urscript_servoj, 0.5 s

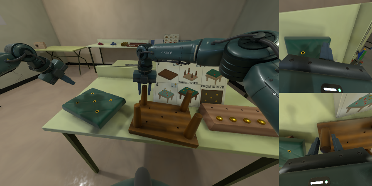R joints 114 4 -115 61 -58 83 55, 543 -13 913, 0 -1 -100, -9 -100 1, 40. L joints 95 68 -80 85 -85 73 -98, 568 392 955, 49 -23 -84, 76 -36 54, 0. Torso joints 258. Base. Camera 117 2 1203, 82 2 -57, 3 -100 0
servoj([1.9829, 0.0617, -2.0115, 1.0661, -1.0134, 1.4475, 0.9673]) # right
rq_move(162) # right
servoj([1.6663, 1.1794, -1.3901, 1.4768, -1.4765, 1.2791, -1.7173]) # left
rq_move(255) # left
set_torso([0.258])
set_base([0.000, 0.000, 0.0000])

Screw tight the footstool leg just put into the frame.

servoj([1.9199, 0.0815, -1.8921, 1.0572, -1.1295, 1.5156, -0.0676]) # right
set_base([0.000, 0.000, 0.0001])
